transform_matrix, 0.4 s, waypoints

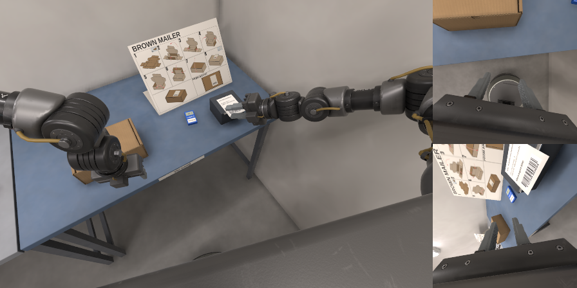R 614 -200 976, 54 69 -48, -23 -43 -87, 32. L 432 158 981, 21 -1 -98, -3 -100 0, 60. Base. Head -14 55. Camera 119 -18 1530, 55 -14 -82, -24 -97 0
right matrix: 0.812 -0.230 0.536 0.614 -0.579 -0.431 0.692 -0.200 0.072 -0.872 -0.484 0.976; gripper: 0.032
left matrix: 0.977 -0.025 0.213 0.432 -0.024 -1.000 -0.009 0.158 0.213 0.004 -0.977 0.981; gripper: 0.060
base: 0.000 0.000 0.000
head: -0.246 0.967

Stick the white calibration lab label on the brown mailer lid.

right matrix: 0.762 -0.198 0.616 0.643 -0.647 -0.231 0.726 -0.292 -0.001 -0.953 -0.304 0.969
left matrix: 0.977 -0.025 0.212 0.432 -0.024 -1.000 -0.009 0.158 0.212 0.004 -0.977 0.980
